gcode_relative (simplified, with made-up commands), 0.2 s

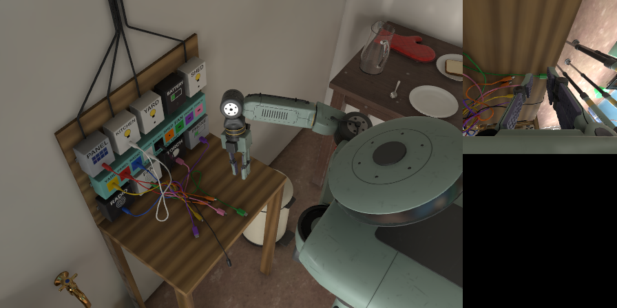R 585 -149 125, -25 15 -96, -95 -23 21, 26. Base. Camera 81 568 1250, 39 -51 -77, -80 -60 0

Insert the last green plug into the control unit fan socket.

G91 G1 X-12.1 Y17.0 Z-11.3 A0.6 B-2.7 C19.4 S25.6
